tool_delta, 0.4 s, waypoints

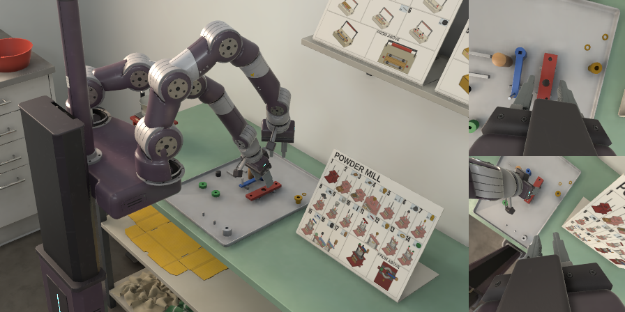R 134 1129 1871, 4 94 35, 100 -1 -9, 26. L 105 1372 2086, 31 92 25, 64 0 -77, 48. Base. Camera 2276, 0 52 85, 100 0 0

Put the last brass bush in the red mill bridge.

R500500500500500500500 L488498531500501500500 B500500500
